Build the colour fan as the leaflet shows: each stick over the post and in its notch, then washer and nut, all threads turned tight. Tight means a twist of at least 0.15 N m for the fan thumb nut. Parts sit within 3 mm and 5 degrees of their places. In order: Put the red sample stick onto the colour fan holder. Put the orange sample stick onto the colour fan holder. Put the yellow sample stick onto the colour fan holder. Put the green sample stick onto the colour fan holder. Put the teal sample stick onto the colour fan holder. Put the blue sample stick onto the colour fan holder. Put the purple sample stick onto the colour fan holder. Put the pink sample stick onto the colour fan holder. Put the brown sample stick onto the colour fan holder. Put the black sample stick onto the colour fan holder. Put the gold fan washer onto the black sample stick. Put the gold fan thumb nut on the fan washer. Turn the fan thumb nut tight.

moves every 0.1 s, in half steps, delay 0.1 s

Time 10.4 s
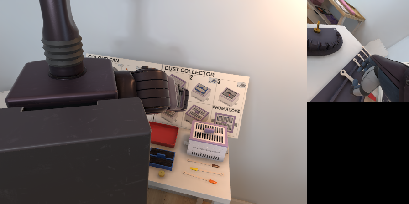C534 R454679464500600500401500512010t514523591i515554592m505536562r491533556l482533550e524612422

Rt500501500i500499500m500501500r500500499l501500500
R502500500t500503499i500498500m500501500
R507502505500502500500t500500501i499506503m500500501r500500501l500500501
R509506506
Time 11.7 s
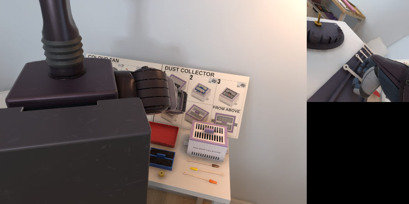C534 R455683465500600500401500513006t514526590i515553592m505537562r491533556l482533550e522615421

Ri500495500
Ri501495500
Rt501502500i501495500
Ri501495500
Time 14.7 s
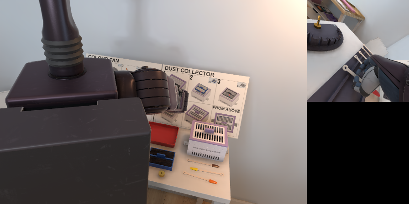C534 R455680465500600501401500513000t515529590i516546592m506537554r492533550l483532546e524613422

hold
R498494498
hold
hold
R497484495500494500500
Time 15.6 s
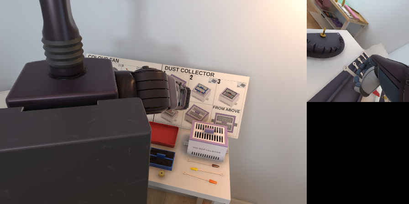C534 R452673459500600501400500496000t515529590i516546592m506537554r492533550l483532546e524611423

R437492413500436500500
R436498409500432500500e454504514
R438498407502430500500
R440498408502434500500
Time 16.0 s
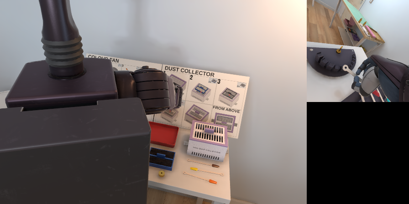C534 R440672442500600502412501453000t515529590i516546592m506537554r492533550l483532546e516612426

R441500412500438500500
R450500427500452498500
R459500441500464498500
R474504462500480500500
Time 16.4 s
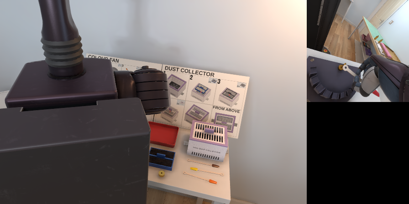C534 R430672428500600502433502426000t515529590i516546592m506537554r492533550l483532546e505613427

R486510480500490500500
R496510493
hold
hold
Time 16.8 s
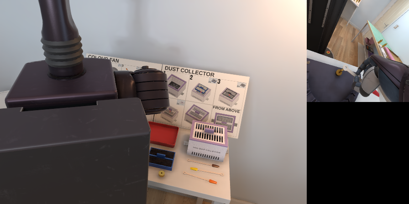C534 R429674425500600502437502423000t515529590i516546592m506537554r492533550l483532546e502614426

R498500498
hold
R498500498500500502500
R500502498503500504500
R500504498
R500506498
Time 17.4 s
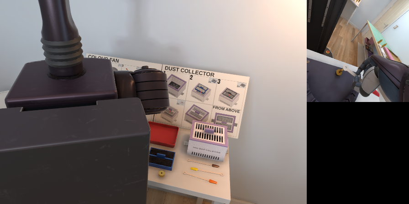C534 R428674425498600503437501423000t515529590i516546592m506537554r492533550l483532546e503615426

R498506498
R498506498
R498508498
R500512498
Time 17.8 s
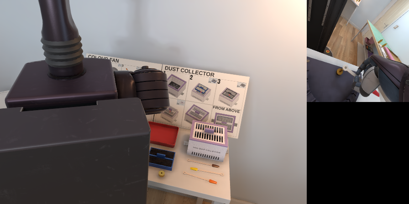C534 R428676425498600503437502423000t515529590i516546592m506537554r492533550l483532546e503615425

R500516498
R500518498
R500518498
R498518498
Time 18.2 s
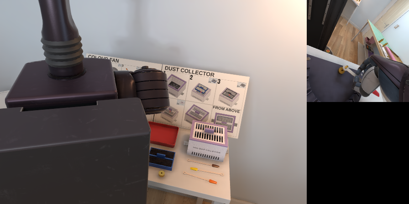C534 R429679425498600503437501423000t515529590i516546592m506537554r492533550l483532546e502617424

R498516500
R498512500
R498508498
R500506498
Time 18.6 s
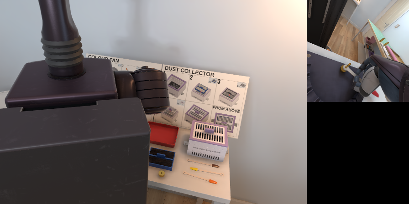C534 R428682425498600503437501423000t515529590i516546592m506537554r492533550l483532546e501618424

R500506498
hold
hold
hold
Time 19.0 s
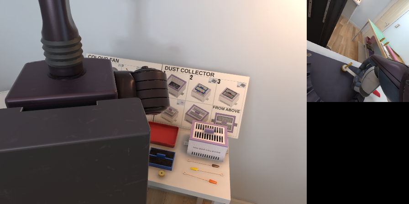C534 R429682425498600503437502423000t515529590i516546592m506537554r492533550l483532546e501618423

Rt500503499i500497499
Rt500501500i500499500
Rt500498500i500502500
Rt500495500i500505500
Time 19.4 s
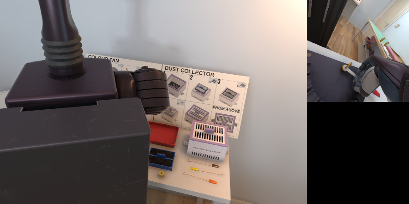C534 R429682425498600503437502423000t514529591i516546592m506537554r492533550l483532546e501618423

Rt500493500i499508499m500500502r500500501l500500501
Rt500497500m500500505r500500503l500500503
Rm500500505
Rm500500505
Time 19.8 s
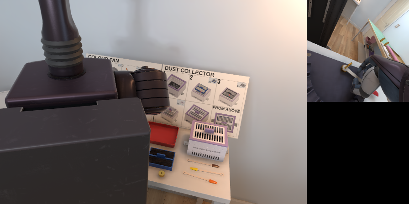C534 R429682425498600503437502423008t514524590i515553591m506537558r492533552l482532548e501618423

R498490498m500500504r500500502l500501502
R498474498l500500501
R504458497500506500500l500500501e521480514
R515450495500514500500r500501501l500500501e542476514
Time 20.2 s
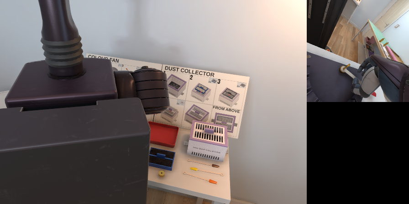C534 R429678425498600503436502423008t514525590i515554591m506536562r492533554l482532549e503617425

R541456490500528500500
R574472481500544500500r500501501
R599490474498558500500
R610498471498566500500
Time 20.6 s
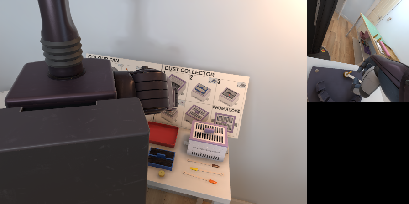C534 R441672423499600504418502443008t514525590i515554591m506536562r492534555l482533550e522614422

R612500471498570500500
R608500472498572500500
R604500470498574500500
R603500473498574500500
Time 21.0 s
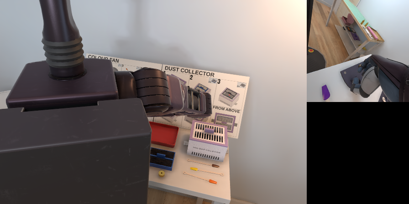C534 R463672417500600503401501488008t514525590i515554591m506536562r492534555l482533550e547610407

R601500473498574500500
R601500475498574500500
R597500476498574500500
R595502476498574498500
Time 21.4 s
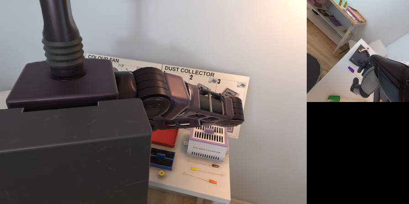C534 R483672412501600501407500537008t514525590i515554591m506536562r492534555l482533550e564602389

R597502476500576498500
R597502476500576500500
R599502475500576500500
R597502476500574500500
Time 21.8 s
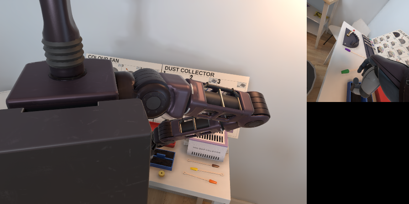C534 R502672408501600500437501577008t514525590i515554591m506536562r492534555l482533550e571590379

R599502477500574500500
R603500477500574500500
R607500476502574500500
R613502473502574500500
